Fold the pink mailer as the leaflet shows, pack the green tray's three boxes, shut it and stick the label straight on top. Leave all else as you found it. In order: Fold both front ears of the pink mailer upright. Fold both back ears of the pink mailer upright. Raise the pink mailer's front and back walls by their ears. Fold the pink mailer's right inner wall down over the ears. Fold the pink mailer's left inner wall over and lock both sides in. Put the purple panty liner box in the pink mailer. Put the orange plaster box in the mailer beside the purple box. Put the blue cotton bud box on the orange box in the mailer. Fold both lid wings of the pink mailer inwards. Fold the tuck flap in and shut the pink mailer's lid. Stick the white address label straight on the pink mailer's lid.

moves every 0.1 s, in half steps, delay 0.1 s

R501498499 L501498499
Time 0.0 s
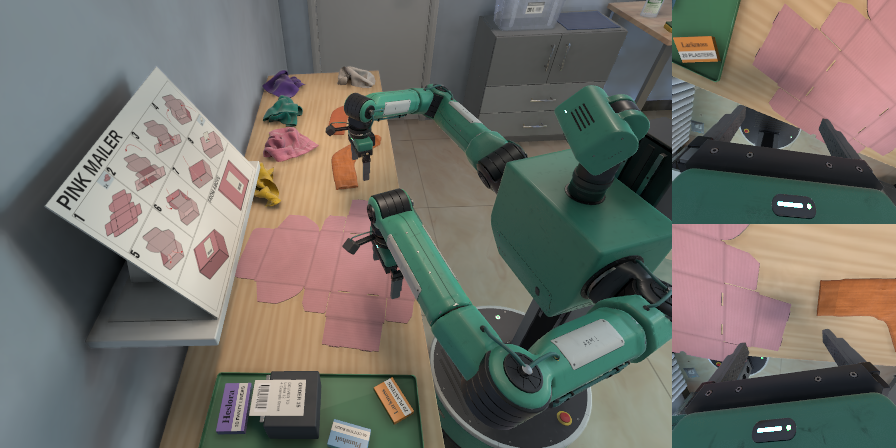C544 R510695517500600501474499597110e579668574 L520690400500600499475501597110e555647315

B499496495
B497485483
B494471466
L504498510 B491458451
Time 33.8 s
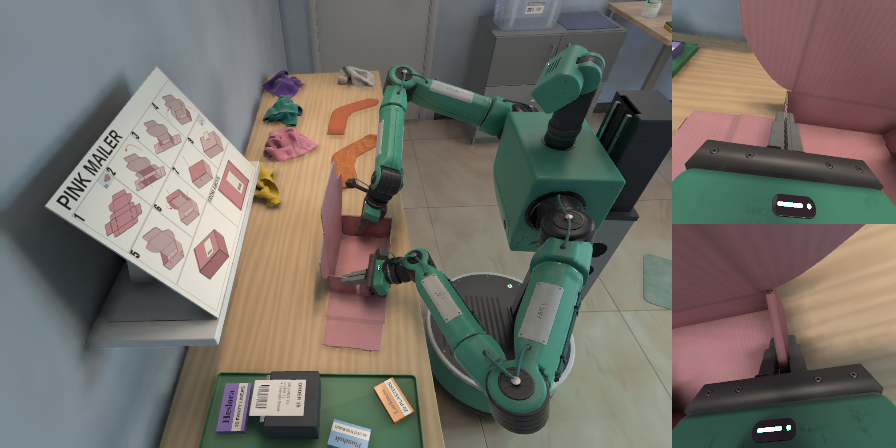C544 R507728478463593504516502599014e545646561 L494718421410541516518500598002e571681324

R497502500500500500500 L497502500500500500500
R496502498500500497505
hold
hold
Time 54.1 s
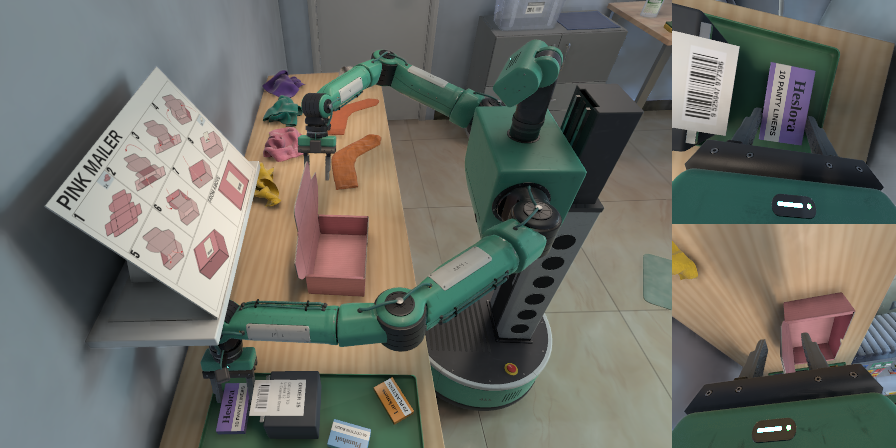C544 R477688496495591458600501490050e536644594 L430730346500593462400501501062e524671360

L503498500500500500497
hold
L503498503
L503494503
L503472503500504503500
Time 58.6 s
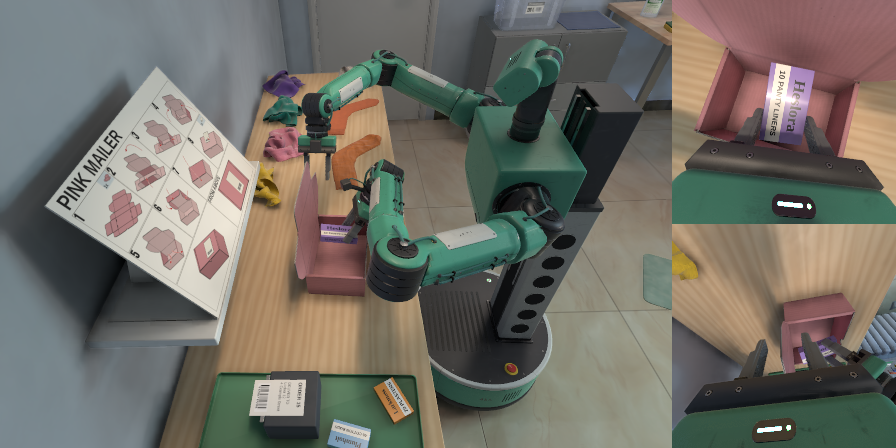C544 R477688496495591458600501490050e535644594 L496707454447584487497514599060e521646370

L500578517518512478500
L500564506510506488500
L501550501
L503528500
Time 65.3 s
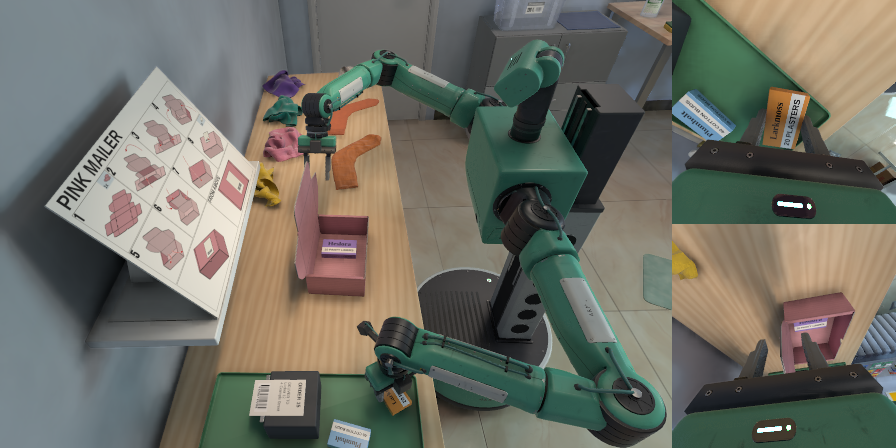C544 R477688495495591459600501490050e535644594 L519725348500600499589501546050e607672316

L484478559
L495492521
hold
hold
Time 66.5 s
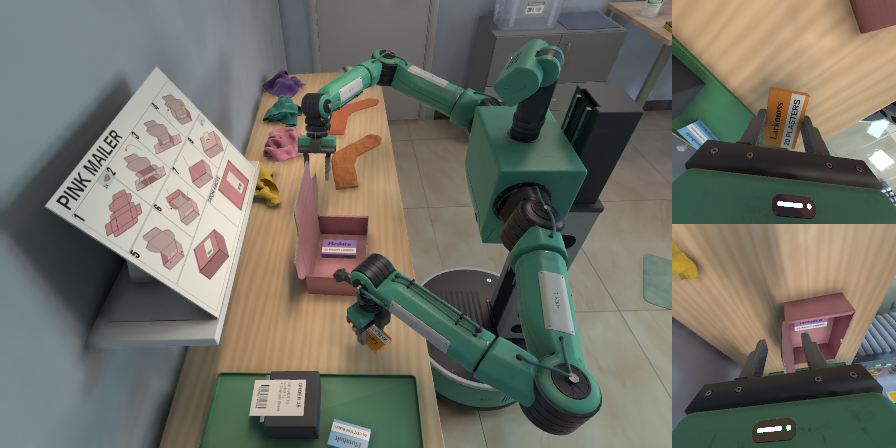C544 R476688496495591458600501490050e535644594 L509715379499600496577503564050e582666319

L472474595501472501500e408470537
L469474595501470501500e407468544
L469478595501470501500e408468551
L469482598501470501500
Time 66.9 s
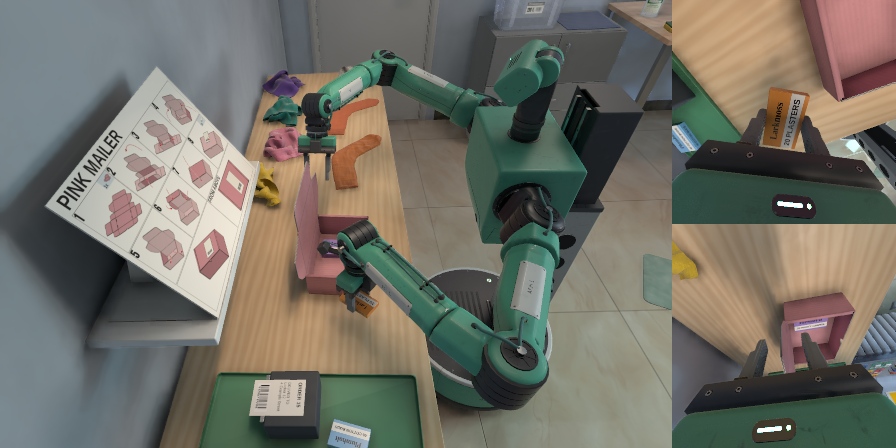C544 R477688496495591459600501490050e535644594 L503710397499600496564503577050e563659327

L469488595501468501500
L469494595503468500500
L469506595503468500500
L469520593503466500500e427490569
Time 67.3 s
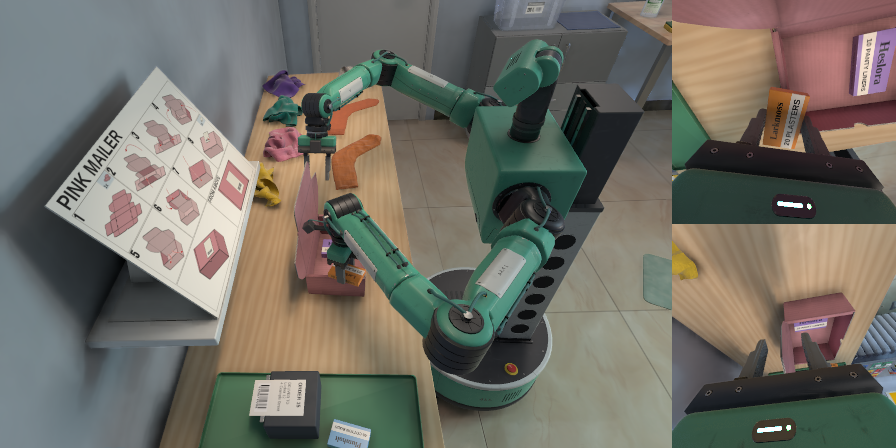C544 R477688496495591459600501490050e535644594 L495708420500600497541503591050e544653339

L472538584503466500500
L477556572504468502500
L486572546504472502500
L494576522503478500500
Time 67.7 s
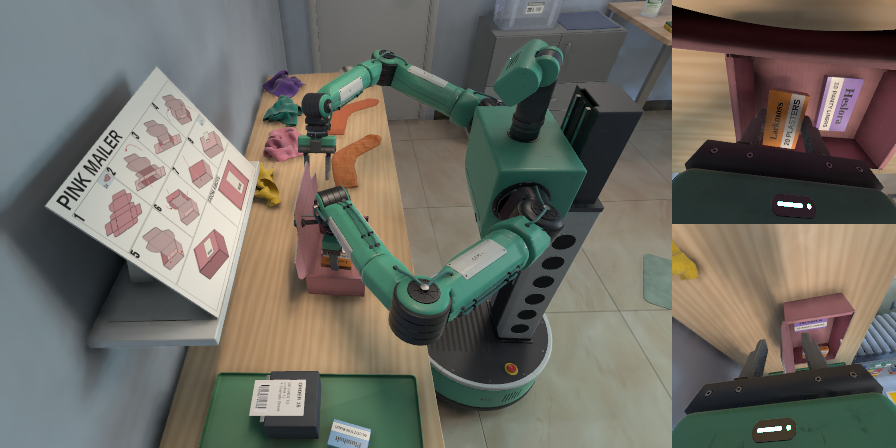C544 R477688496495591458600501490050e535644594 L489718438500600499518501598050e530654353

L498564507501488501500e490526507
L500548500501496501500e494516506
L501526499e497510503
Le497510503
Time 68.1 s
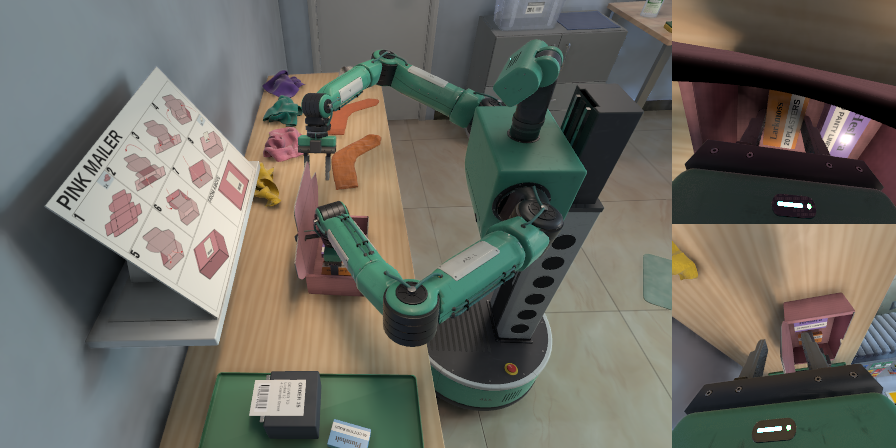C544 R477688496495591458600501490050e535644594 L489732439501600500510500600050e527659356

hold
hold
hold
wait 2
L503498497
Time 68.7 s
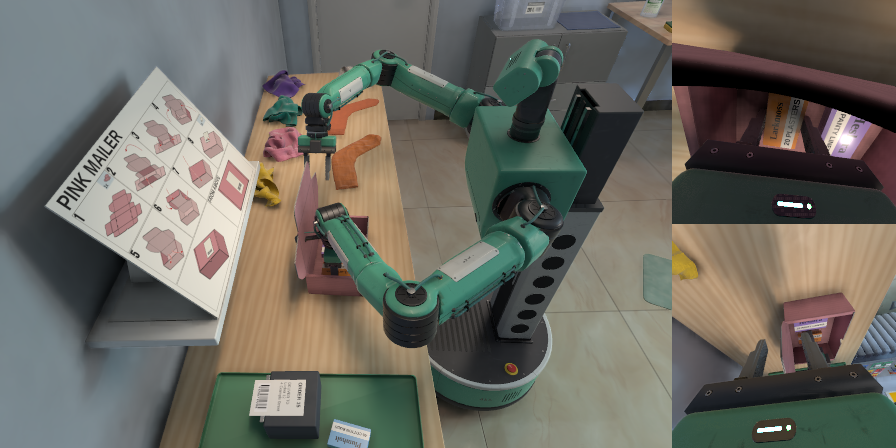C544 R477688496495591458600501490050e535644594 L489732439500600500510500600050e527660356

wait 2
L501498501
hold
L501498501500500500509
hold
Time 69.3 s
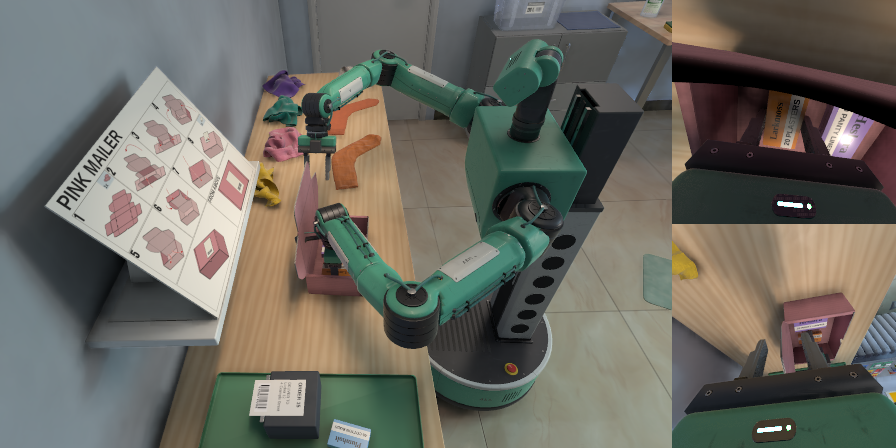C544 R477688496495591458600501490050e535644594 L489732439500600500510500600050e528660355

hold
hold
L503480500500502500500
L504446499500506500500
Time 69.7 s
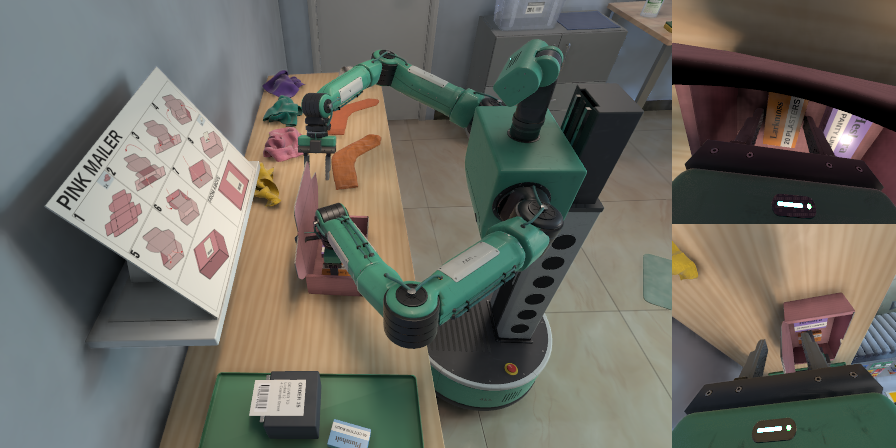C544 R477688496495591458600501490050e535644594 L489732439500600500510500600059e527660355

L509426495500514503500
L519424485500526503500e517468486
L528432471500536503504e529472472
L537438454501538501500e544482456
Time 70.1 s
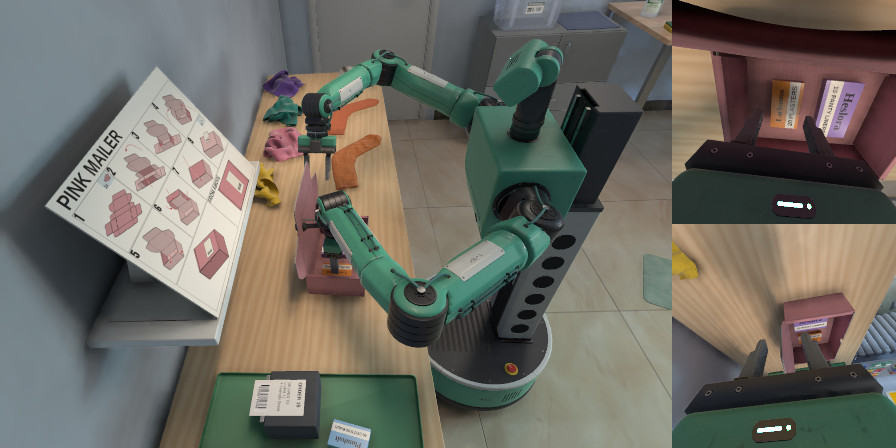C544 R477688496495591458600501490050e535644594 L490719437499600500521500598059e530655353

L541444436500538500510
L540450423499538501500
L536460410499538501510
L528472402500538500500
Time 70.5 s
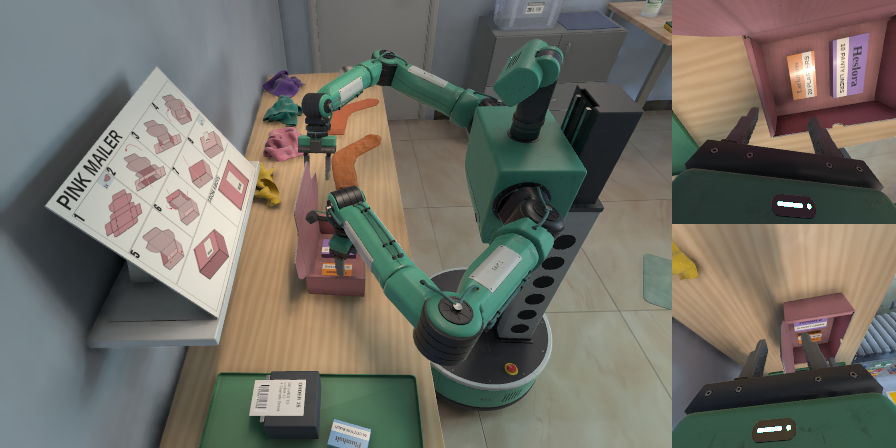C544 R477688496495591458600501490050e535644594 L498706424498600501548500588074e543652341

L520486396500538500509
L511496393499538501500e581518451
L504506391497538500506
L499514394497538500500
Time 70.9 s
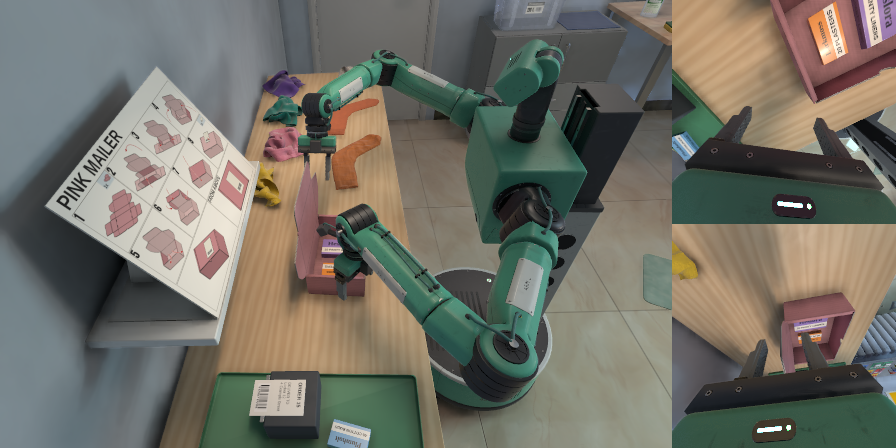C544 R477688496495591458600501490050e535644594 L502703401498600502571500570093e561657328

L497520395499538501500
L496522397499538501500
L495522402497538500500
L498522405497538500500
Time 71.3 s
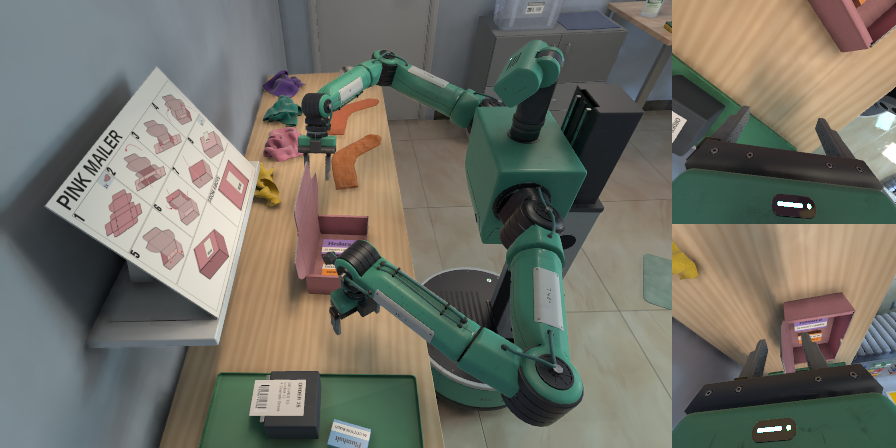C544 R477688496495591458600501490050e535644594 L502707381498600502586501550099e576663321

L498520408497538500500
L498518411499538501500
L497520412497538503500
L497520412496538501500
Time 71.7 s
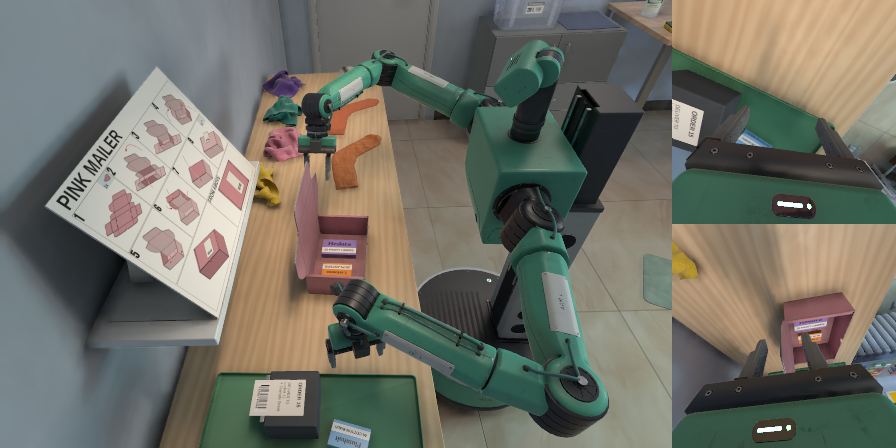C544 R477688496495591458600501490050e535644594 L500712357499600502598500520099e586667318

L494520415497538500500
L488520415499538499500
L484522413497538500500
L480522415499538501500
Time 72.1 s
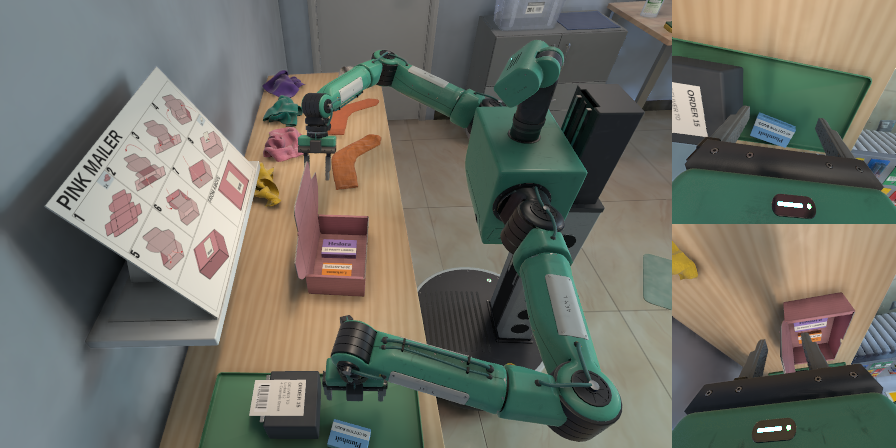C544 R477688496495591458600501490050e535645594 L498717338500600501600500492099e590668317

L483516433499530501500
L494506470
L499498496499504501500
hold
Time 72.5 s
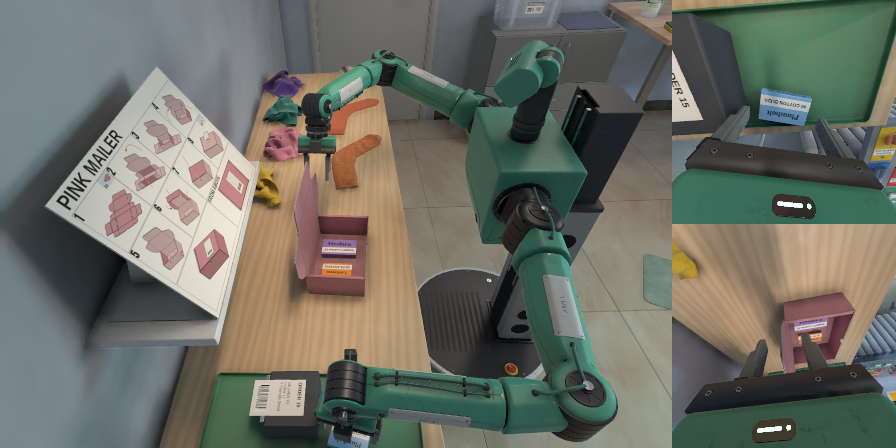C544 R476688495495591459600501490050e535645594 L495721324500600501596500471099e589668317

hold
L503520503499498499500
L504540502499498499497
L503542500500498500500
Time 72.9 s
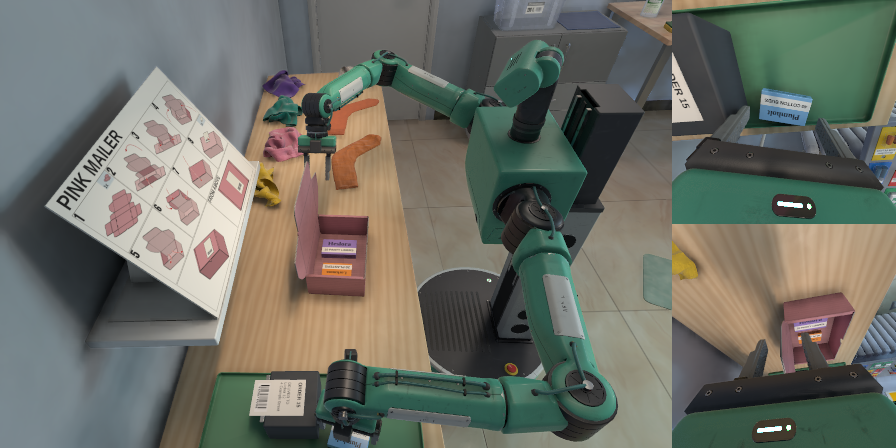C544 R477688496495591458600501490050e535645594 L495723324500600500596500471099e588669317

L501532501501498501497
L501516501
hold
L503498503
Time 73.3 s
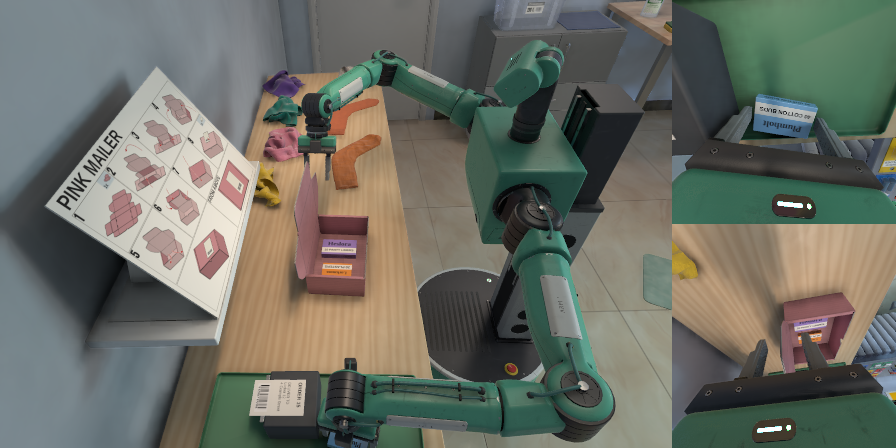C544 R477688495495591459600501490050e535645594 L495731324500600500596500473093e588669317

L503498503499502501497
hold
L501496501500500500497
hold
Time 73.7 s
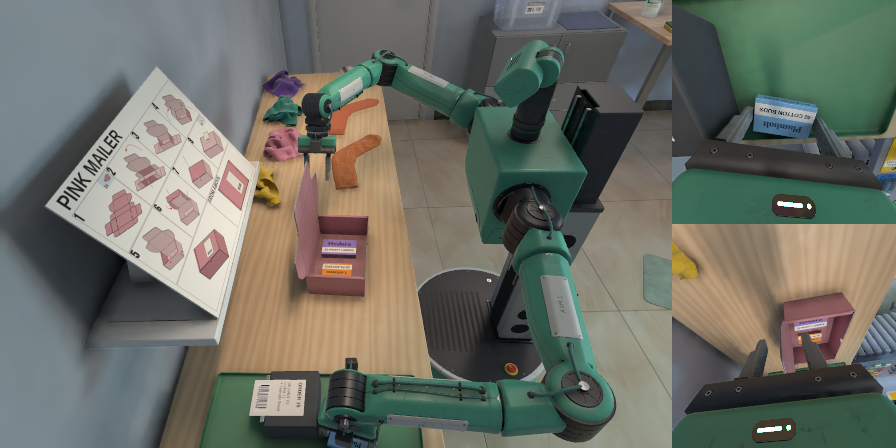C544 R477688496495591458600501490050e535645594 L495731324500600500596500472090e589669317

L501498501500500500497
hold
L501498501500500500497
hold
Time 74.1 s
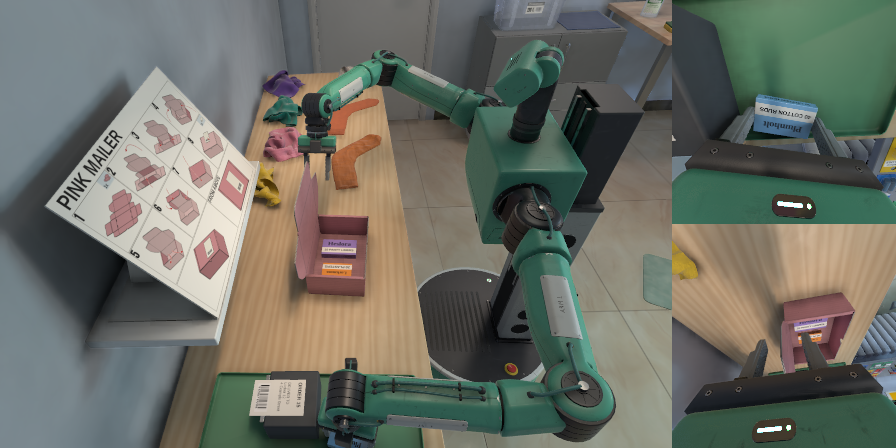C544 R477688496495591458600501490050e535645594 L495731324500600500596500472084e589669317

L501494501
L503478503
L504460507
R503498503 L508458531499496501500
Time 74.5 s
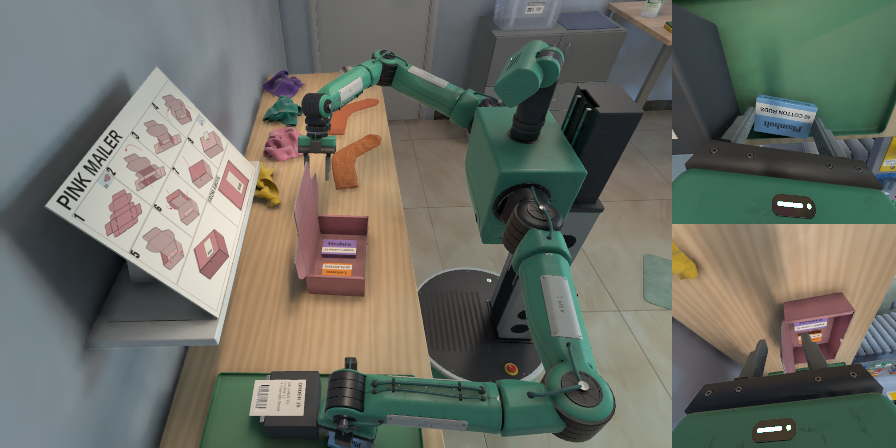C544 R477688495495591459600501490050e535645594 L495730324500600500596500472082e589669317

L510464557499492501500
L511472570499492499500
L511476570e489492503
L507486545500498500500e491492503
